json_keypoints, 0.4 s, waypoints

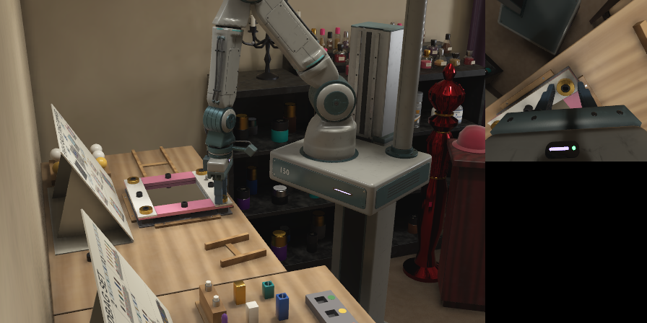R 330 -160 51, -1 0 -100, 83 56 -1, 45. Base. Camera 1373 959 760, -66 -65 -37, -70 71 0
{"arm": {"points": [331.1, -159.9, 170.9, 303.7, -178.3, 51.1, 357.2, -142.0, 50.8]}, "base": [0.0, 0.0, 0.000]}

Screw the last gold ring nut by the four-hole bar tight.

{"arm": {"points": [330.2, -160.7, 170.7, 306.2, -156.1, 50.9, 352.9, -164.6, 50.6]}}
